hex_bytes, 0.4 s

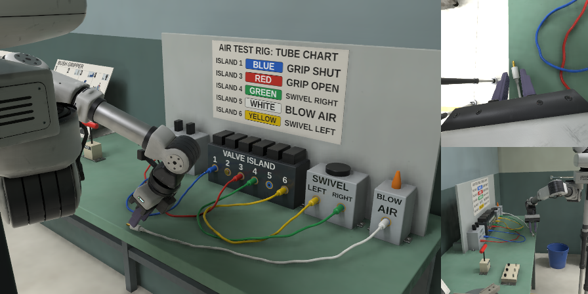R -194 485 900, -50 81 29, 51 1 86, 24. Base. Camera 521, 0 33 95, 100 1 0

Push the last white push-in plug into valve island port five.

81C83E8587EF807805C75800800800
